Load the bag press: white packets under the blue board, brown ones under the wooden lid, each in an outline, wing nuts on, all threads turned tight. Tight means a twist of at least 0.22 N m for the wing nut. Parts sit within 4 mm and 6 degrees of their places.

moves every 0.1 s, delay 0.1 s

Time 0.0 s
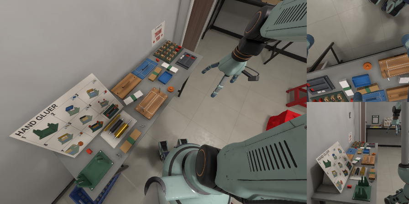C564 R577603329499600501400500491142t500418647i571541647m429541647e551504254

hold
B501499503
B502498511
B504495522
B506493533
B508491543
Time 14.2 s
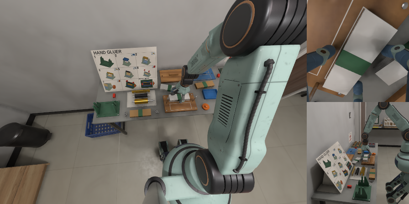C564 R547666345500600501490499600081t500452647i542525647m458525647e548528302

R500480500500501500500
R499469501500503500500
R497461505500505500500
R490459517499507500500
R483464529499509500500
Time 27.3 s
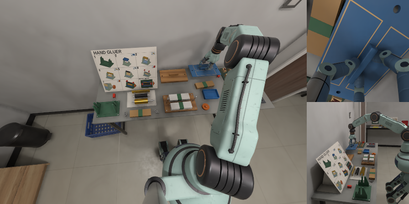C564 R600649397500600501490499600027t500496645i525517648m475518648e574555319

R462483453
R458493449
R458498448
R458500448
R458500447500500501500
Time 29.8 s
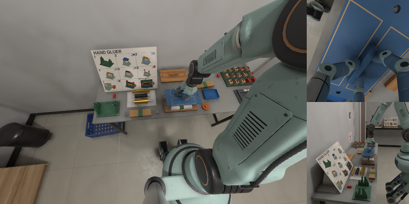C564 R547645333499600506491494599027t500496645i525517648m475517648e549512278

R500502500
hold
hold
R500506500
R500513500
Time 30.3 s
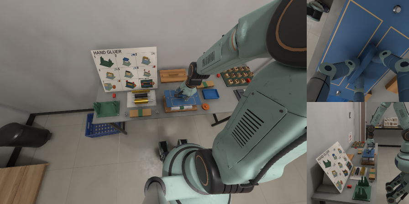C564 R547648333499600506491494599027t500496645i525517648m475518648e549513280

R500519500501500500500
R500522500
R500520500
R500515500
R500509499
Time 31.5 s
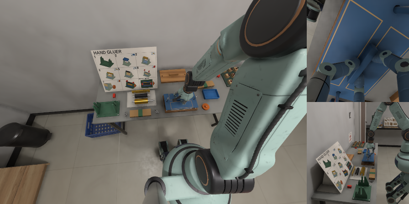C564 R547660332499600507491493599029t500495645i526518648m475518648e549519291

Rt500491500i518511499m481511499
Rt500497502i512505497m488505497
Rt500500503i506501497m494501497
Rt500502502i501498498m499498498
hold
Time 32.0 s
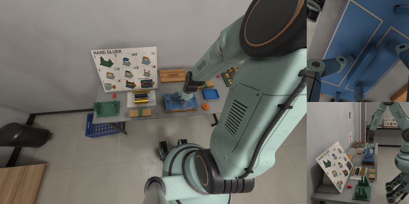C564 R547660332499600507491493599075t500483646i551531648m449531648e549519291

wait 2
Ri500500499
hold
R500498500t500486501i488493499m513493499
R500489500t500466501i498499500m502499500
R502479501500498500500t500455501i510505500m491505500
R510469507500492500500t500461499m486508500
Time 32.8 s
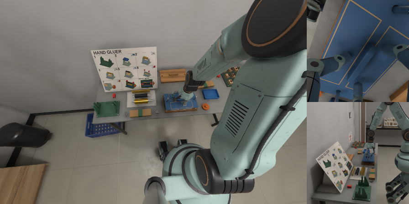C564 R547658332499600507491493599070t500472648i544526646m456526647e549518289

R521464515499486499500
R534472526498481499500
R544484534498477500500
R549493538498474499500
R550498538499472499500
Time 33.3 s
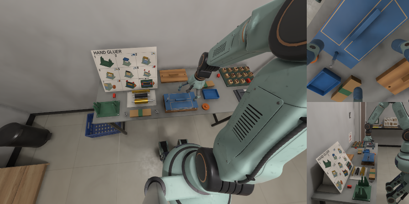C564 R562643343497600505463495593117t500433647i558533647m443533647e554515284

R550501538499471499500
R550501538499471498500
R550503538500472498500
R548508536500474498500
R542519532500477498500
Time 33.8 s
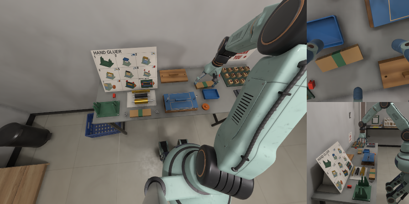C564 R589643364497600501420497560117t500433647i558533647m443533647e567527299

R533528526500481498500
R519531515500487498500
R506528505501493499500
R499517501
hold
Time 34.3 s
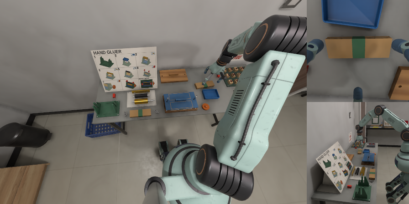C564 R604656375499600500406499533117t500433647i558533647m443533647e576542311

hold
R500500500
Rt500494500i506504500m509495500
Rm520488501
Rt500494500i506504500m520488500
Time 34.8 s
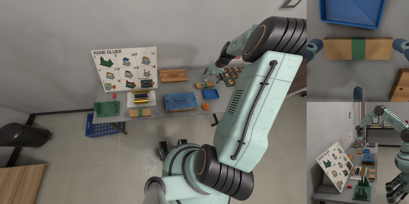C564 R604657375500600500406500533118t500430647i561535647m446531647e576543311

Rt500495500i504503500m519489500
hold
hold
hold
hold
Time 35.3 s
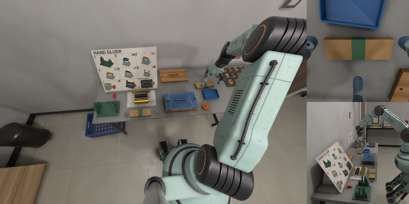C564 R604657375500600500406500533110t500423647i566539647m468518647e576543311

hold
Rt500499500
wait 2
R499507500t500498500
R499514500t500498500
R499522500t500498500
R499527500t500498500
R499525500t500499500
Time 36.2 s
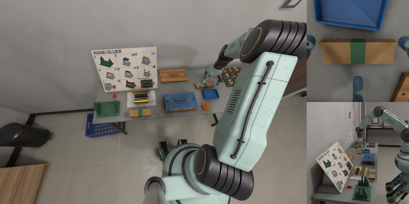C564 R604663375500600500406500533112t500420647i566539647m468518647e576546313

R500518500
R500509500
hold
hold
Rt500502500i498499500m505497500
Ri495497501m503498501
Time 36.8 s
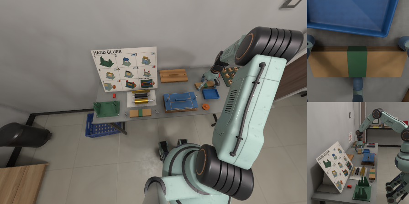C564 R603671375500600500406500533113t500419647i566539647m468518647e577550316

Rt500502500m503498501
Rt500503500i495497501m504498500
Rt500504501i496497501m505497500
Rt500504501m505497500
Rt500505500i497498500m505497499
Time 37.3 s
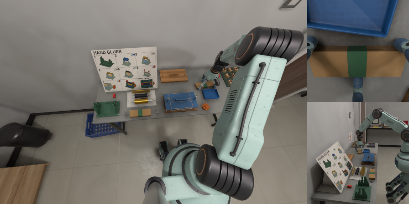C564 R603671375500600500406500533102t500424647i560535648m474515648e577550316

Rt500504500m506497499
Rt500504500i497499500
Rt500507501i496499500
Rt500508501
hold
R500498500t500502500i497501500
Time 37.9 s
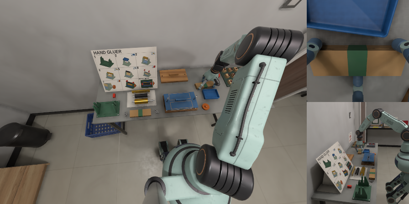C564 R603671375500600501406500533093t500431647i558533647m476514648e577550316

R500489500t500499500
R499477500
R498462499
R494451496499501500500
R482449490
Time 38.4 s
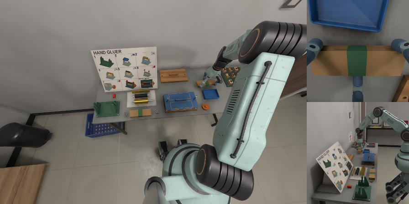C564 R603662375500600501406500533093t500431647i558533647m476514649e576544312

R469454483500502500500
R457469476500502500500
R449484472499502500500
R444493470499502500500
R444498470500502501500
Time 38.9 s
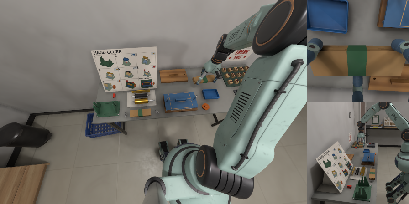C564 R584641365500600501407500537093t500431647i558533647m475514649e564526298

R444501470500502501500
R445504470499502500500
R448510471499502500500
R456517476
R473522486
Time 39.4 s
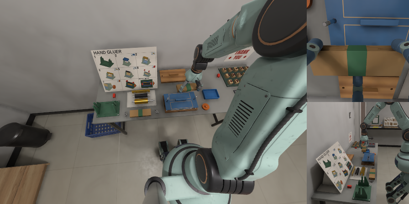C564 R554643348501600501409501540093t500431647i558533647m475514649e551517288

R488524494500501501500
R498515499
R500505499
hold
hold
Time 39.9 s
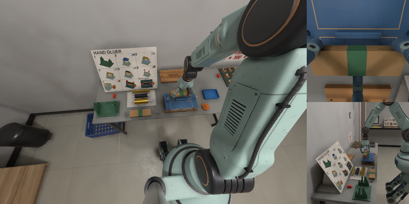C564 R547652344500600501409500541093t500431647i558533647m475514649e548519291

R499505500
R498511499
R499515499
R500514500500500499500
R500510500
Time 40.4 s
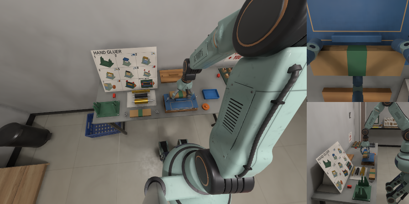C564 R546656344500600500409500541093t500431647i558533647m475514649e548521294

R499505500
hold
R500500500
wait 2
Rt500500501i499499501m497502500
Rt500503502i497498502m496503500
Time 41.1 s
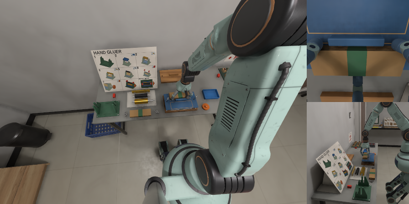C564 R546659344501600500409501541093t500431647i558533647m475514648e548523296

Rt500505502m496502500
Rt500504502i497499502
Rt500497500i501501500m501499500
Rt500494499i504503500
Rt500493498i505503499m502499500
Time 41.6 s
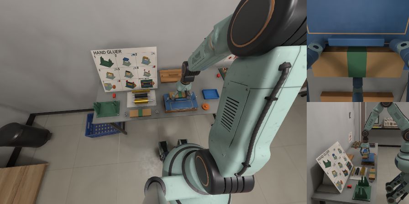C564 R546659344501600500409501541093t500433650i556532649m472516649e548523296

Rt500494499
Ri504502499
Rt500497500
Rt500496499
Rt500496499i503502500m500500499
R500499500t500491498i507504499
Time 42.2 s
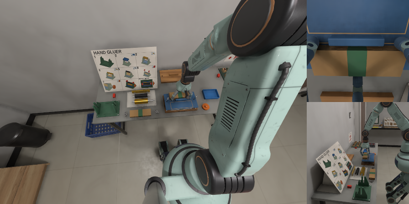C564 R546659344501600500409501541102t500424648i562535648m473515649e548523296

R500490500t500492498i507504499m499501499
R499478499500501500500i504503499m499501499
R495465497501505500500t500499499
R487457494500511500500t500501500
R471462488500515500500t500503501
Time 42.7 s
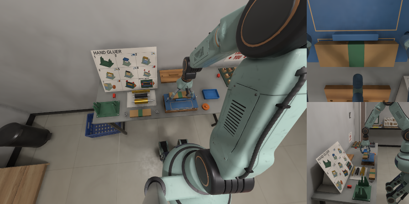C564 R545650343501600501410500544114t500415646i569540647m473516647e548518289

R456472482500518500500t500503501
R448485478499520501500
R444494476499522501500
R443499476500523501500t500501500
R442500475500524501500
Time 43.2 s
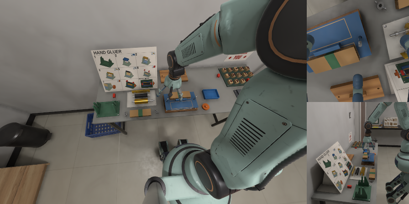C564 R522636333501600500431501573112t500419647i569540647m472516647e542511276

R443501475500523501500
R442502475500523501500
R442506476500522502500
R445512477500521502500
R455525481499518501500
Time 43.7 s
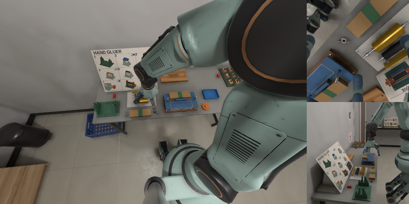C564 R490637320501600501469499595112t500419647i569540647m472516647e532512275

R466535486499514501500
R482536493500510501500
R494529498500505501500
R500516499
R501506499500501501500
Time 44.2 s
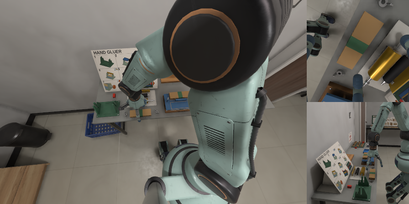C564 R475652313501600500491500600112t500419647i569540647m472516647e518521282

R500501500
hold
hold
hold
Rt500511501i497498499m485509500
Rt500528506i497498500m480512502
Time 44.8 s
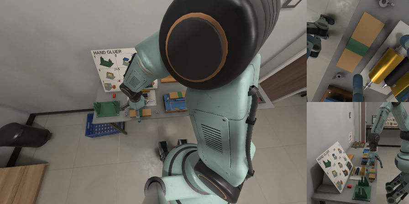C564 R475654313500600500492500600112t500420647i569540647m472516647e517521282

Rt500528505m480512502
Rt500525502m480512499
Rt500515498m483510498
Rt500511497m485508498
Rt500510496m490506499
